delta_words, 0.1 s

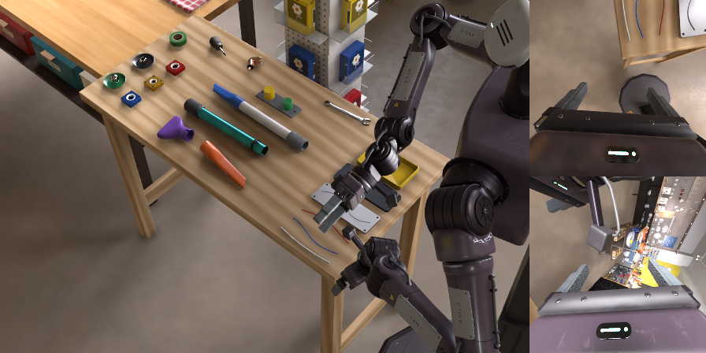R 62 1343 968, -71 38 -60, -13 -90 -42, 110. L 142 1523 924, -22 94 26, 83 4 56, 110. Base. Camera 2487, -4 77 64, 100 5 0

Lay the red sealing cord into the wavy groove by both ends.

R right 9 down 23 away 32 tipnear 18 cw 21 tipright 14 L right 0 B500500500
